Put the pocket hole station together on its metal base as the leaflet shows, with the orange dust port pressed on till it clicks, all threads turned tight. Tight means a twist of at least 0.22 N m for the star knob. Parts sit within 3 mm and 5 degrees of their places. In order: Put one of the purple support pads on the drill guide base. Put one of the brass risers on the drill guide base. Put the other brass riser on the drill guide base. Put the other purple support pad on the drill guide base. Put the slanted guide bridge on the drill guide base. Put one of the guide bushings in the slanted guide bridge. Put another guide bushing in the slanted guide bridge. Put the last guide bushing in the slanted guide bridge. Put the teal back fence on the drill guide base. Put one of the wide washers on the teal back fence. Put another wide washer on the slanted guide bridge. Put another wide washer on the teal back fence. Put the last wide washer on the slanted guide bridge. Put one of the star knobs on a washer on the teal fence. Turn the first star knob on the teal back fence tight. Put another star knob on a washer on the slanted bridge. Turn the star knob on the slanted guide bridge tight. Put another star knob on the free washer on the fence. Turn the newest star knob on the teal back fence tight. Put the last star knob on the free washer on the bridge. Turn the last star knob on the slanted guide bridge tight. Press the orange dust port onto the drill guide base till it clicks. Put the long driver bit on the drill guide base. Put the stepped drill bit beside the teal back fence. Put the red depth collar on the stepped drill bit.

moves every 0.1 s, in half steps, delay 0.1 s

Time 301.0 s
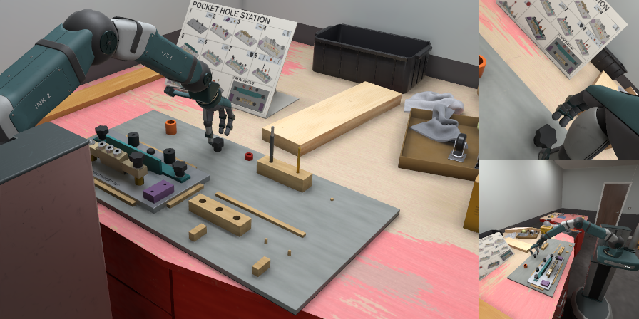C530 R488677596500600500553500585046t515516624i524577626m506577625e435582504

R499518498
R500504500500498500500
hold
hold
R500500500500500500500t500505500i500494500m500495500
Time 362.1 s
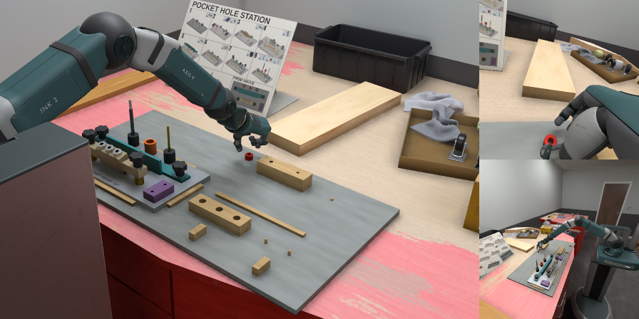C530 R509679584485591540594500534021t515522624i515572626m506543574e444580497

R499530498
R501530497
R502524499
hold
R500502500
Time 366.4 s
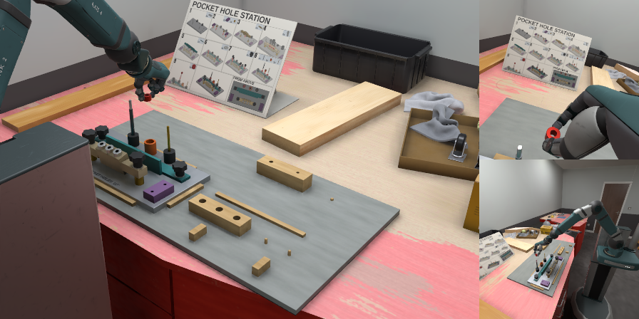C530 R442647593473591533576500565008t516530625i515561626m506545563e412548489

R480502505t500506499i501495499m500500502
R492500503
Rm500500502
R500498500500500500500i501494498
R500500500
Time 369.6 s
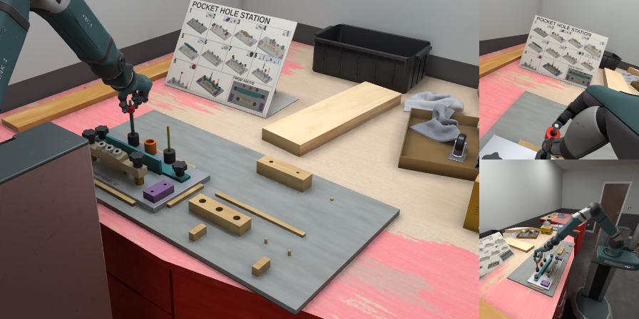C530 R432657595472591532571498570008t516530625i516561626m506544567e410551493

R500542500
R500546500
R500550500
R500550500
R500542500
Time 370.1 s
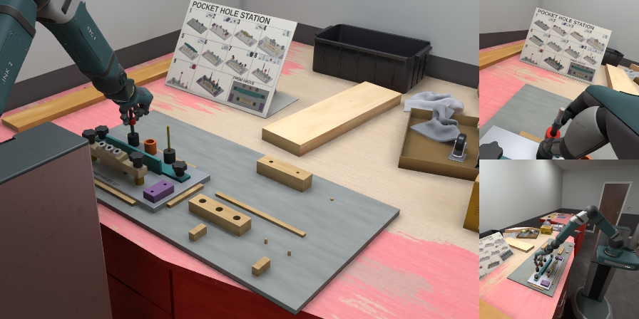C530 R432667595472591532571498570008t516530625i516561626m506544567e411557498

R499532498
R499516498
hold
R500500500
hold
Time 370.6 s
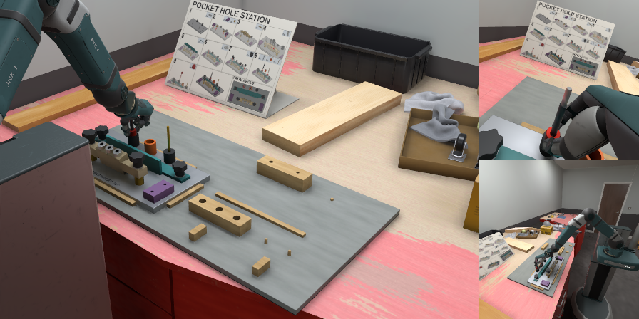C530 R432673595472591532571498570008t516530625i516561626m506544567e412560501

Rt501505499i500496499
Rt500502500i500499500
Rt500499500i500501500
Rt500497500i500503500
Rt500495500i500505500
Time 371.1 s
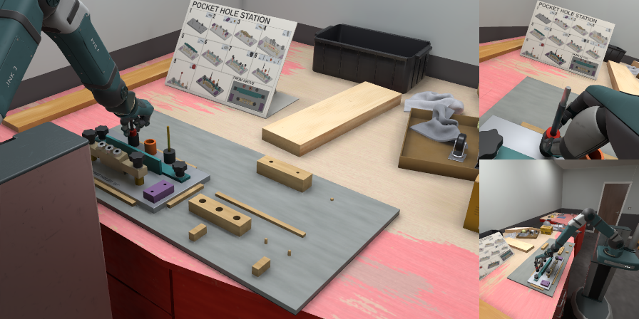C530 R432673595472591532571498570009t516529625i516563626m506544567e412561501

Rt500490499i500511499m500500502
Rt499493499i499509499m500499504
Ri499505500m500498504
Rt499500500m500500505
Rm500501504
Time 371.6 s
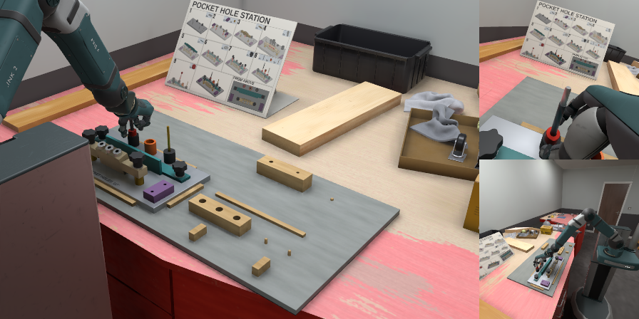C530 R432674595472591532571498570022t516520624i515573625m506542571e412561501

Rm500501502
Rm500501502
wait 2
R516490497500502500500t500489500i500511500
R531478492500506500500t500488500i500512500
R538456489500508500500
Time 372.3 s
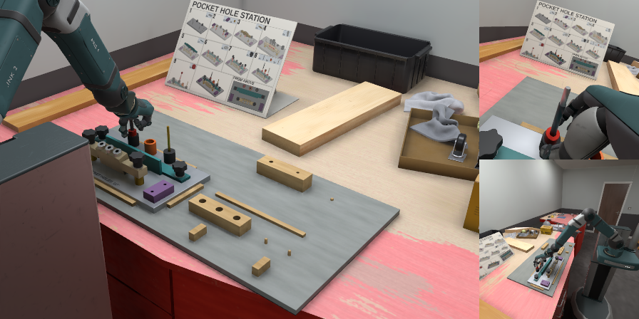C530 R433673594472591532572498570024t515520625i515574626m506544574e412560501

R535438490500506500500
R523422494500504500500
R515414495
R506414485499498496500
R496420470496492493500
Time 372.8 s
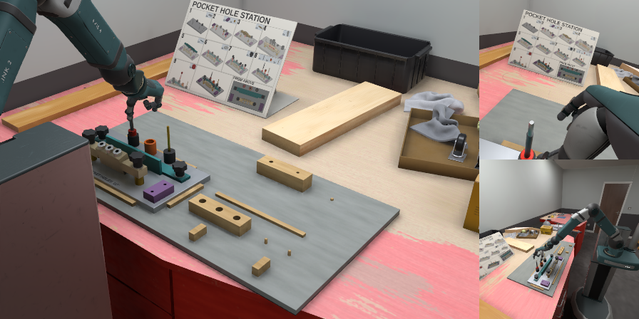C530 R440657593474590533575497566040t515510625i515584626m506544575e413552493

R482438441489484487500
R470458413485476482500
R465470398482472479500
R462472397482470479500
R463472398482470479500
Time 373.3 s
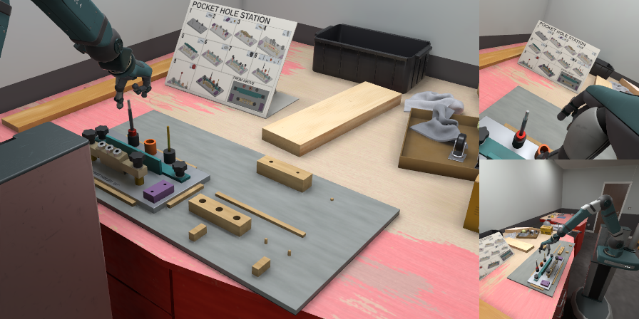C530 R436643575481596522564495577040t515509625i515584626m506544575e407539476

R463474398480468479500
R464474400481468481500
R466476406483470482500
R473480427487476486500
R480486448490482491500
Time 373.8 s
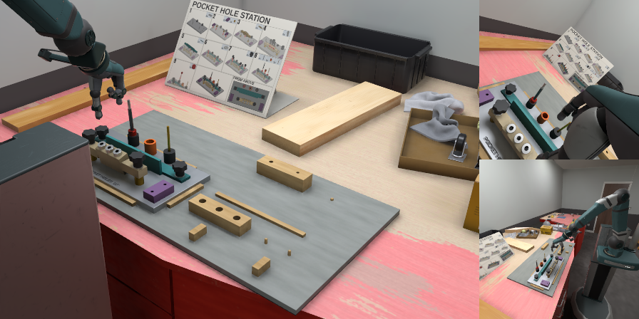C530 R428636549496600505540497591040t515509625i515584626m506544575e399530454

R489494474
hold
R500500500498500501500
R501500502
hold
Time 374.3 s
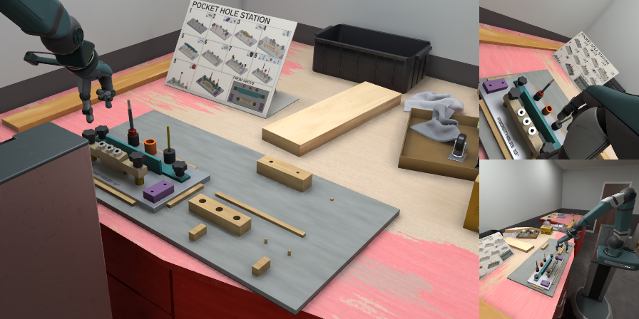C530 R425634542500600500533500594040t515509625i515584626m506544575e396529447

hold
hold
hold
hold
hold
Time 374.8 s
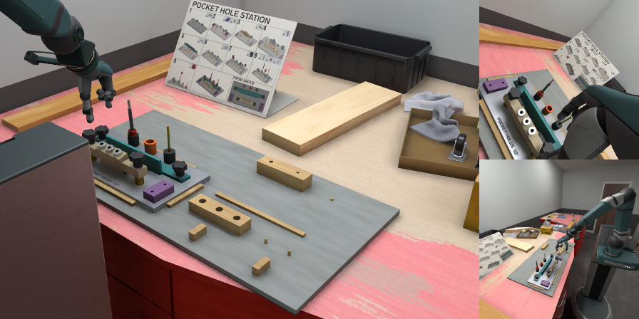C530 R425634542500600500533500594040t515509625i515584626m506544575e396529447

hold
hold
hold
hold
hold
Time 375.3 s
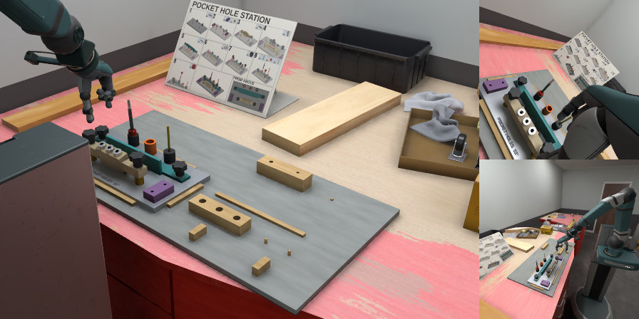C530 R425634542500600500533500594040t515509625i515584626m506544575e396529447

done
